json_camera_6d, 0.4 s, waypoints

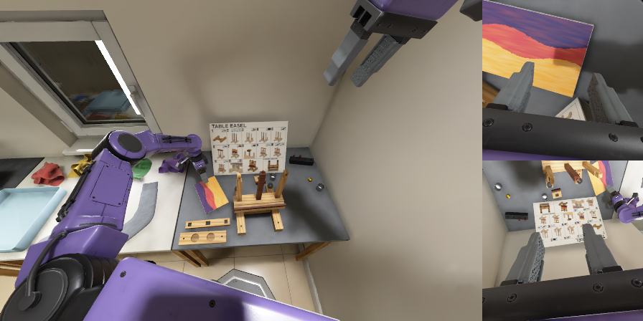R 187 -151 286, -17 47 86, -97 7 -23, 50. L -204 85 862, 11 78 62, -48 -50 72, 70. Base. Camera 787, 0 -64 -76
{"right": {"position": [0.187, -0.151, 0.286], "rotation": [0.172, 0.878, -0.446, -0.970, 0.073, -0.230], "gripper": 0.050}, "left": {"position": [-0.204, 0.085, 0.862], "rotation": [-0.872, 0.375, -0.315, -0.477, -0.503, 0.720], "gripper": 0.070}, "base": [0.000, 0.000, 0.000]}

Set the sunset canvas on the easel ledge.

{"right": {"position": [0.130, -0.105, 0.328], "rotation": [0.419, 0.660, -0.624, -0.735, -0.156, -0.660], "gripper": 0.050}, "left": {"position": [-0.204, 0.085, 0.863], "rotation": [-0.872, 0.375, -0.316, -0.477, -0.503, 0.721], "gripper": 0.070}, "base": [0.000, 0.000, 0.000]}
